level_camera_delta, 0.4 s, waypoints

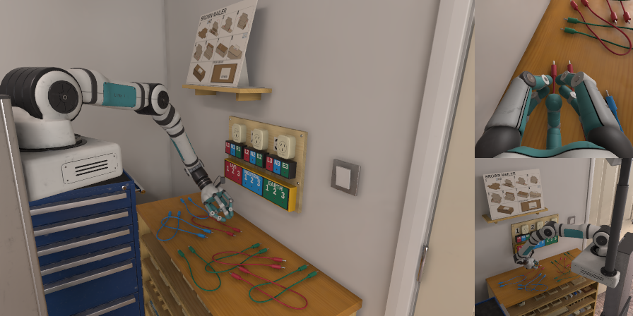R -33 544 1105, 58 67 -47, -79 60 -12, 21, tips 0 -18 147, 18 -6 147, 10 14 147, 12 -17 94, -15 -5 147. Camera 593, 0 26 97, 100 -2 0

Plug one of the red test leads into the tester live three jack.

R524522481498498498500i500500500m500500500r500500500l500500500
